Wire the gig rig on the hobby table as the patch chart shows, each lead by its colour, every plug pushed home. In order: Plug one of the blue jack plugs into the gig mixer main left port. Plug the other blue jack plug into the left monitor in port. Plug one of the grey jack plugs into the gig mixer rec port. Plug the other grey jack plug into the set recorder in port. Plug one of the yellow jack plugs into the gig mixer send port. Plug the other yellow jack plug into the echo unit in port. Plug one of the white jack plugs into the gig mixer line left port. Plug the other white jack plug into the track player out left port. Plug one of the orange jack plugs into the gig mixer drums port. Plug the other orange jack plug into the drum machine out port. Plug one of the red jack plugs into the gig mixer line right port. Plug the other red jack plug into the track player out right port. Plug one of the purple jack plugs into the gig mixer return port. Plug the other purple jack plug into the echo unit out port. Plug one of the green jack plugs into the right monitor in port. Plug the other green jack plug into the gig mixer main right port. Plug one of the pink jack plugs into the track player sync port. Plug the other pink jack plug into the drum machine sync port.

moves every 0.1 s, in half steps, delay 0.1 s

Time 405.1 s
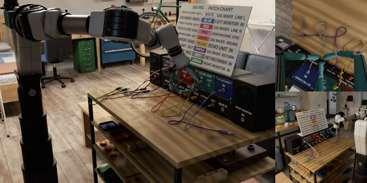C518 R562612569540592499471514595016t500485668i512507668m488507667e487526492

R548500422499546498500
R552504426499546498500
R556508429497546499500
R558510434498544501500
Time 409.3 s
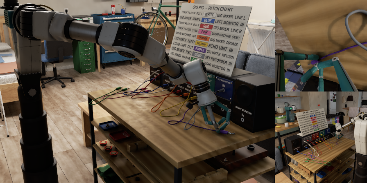C518 R583646543535591479519515597035t500485668i463478623m488507667e494539505

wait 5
Rt500502502m503499502
hold
Rt500502502m503498502
Rt500502502m503498502
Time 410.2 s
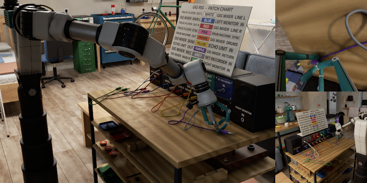C518 R583646543535591479519515597032t500487670i463478623m491506670e494539505

Rt500502502
Rt500502502m503498501
Rt500502502m503498501
Rt500502502m503498500
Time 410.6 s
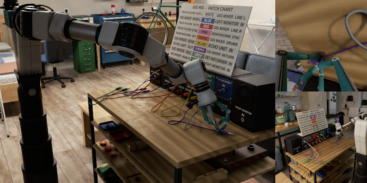C518 R583646543535591479519515597029t500489672i463478623m493504672e494539505

Rt500502502m504497500
Rt500502502m504497499
hold
hold
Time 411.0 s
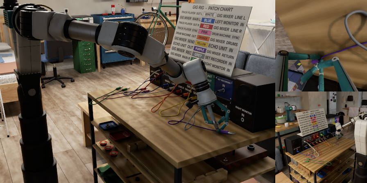C518 R583645543535591479519515597028t500489674i463478623m495504673e494538505

Rm502497498
hold
R498504501
R498502501
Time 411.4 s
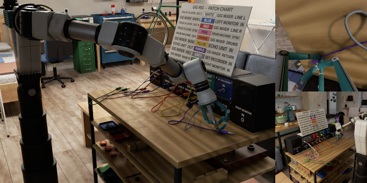C518 R583645543535591479519515597028t500489674i463478623m494504673e494538505

R498496501
R498486501t500502500
R494472496500498500500
R485456488500496500500t500503500
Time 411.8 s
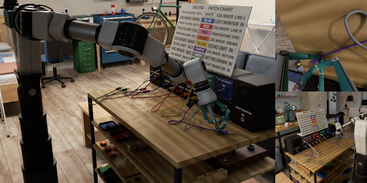C518 R583644543535591479519515597028t500489675i463478623m494504673e493538504

R465456471500492500500e475476447
R441470445501486502500e457476421
R417488426499480503500
R400500414499474503500
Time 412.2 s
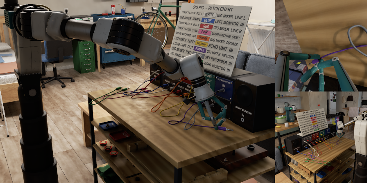C518 R574639534536592482511515598028t500490676i463478623m494505673e487534492

R386506421500472504500m502496499
R372506439502472504500
R362502463502472504500
R356498482500470504500
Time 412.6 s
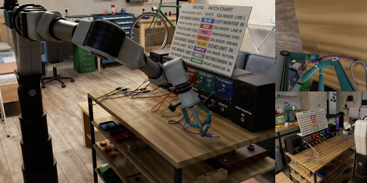C518 R557640525536592488497515599028t500490676i463478623m493504674e472534474

R359490505500470504500
R370482531500470504500
R386472558500472504500
R405462587500472504500
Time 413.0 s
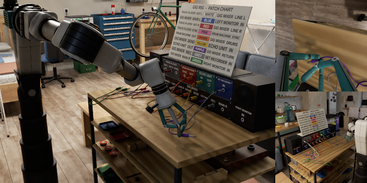C518 R533638530536593494478514596028t500490676i463478623m493504674e460533465

R427450603500472504500
R446440610500472504500
R472428608500472504500
R501416607500470504500
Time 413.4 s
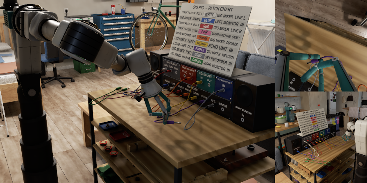C518 R525630546535594499465514593028t500490676i463478623m493504674e464533467

R521406604500470504500
R534400602500470504500
R542402600499472503500
R548410599499472503500
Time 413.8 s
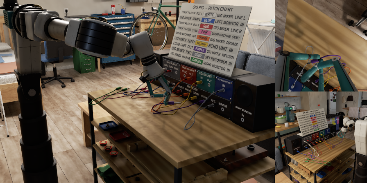C518 R531613565532594505448513584028t500490676i463478623m493504674e473531475

R562432599500472504500
R577458598500472504500
R589484596502472504500
R594504591501472502500
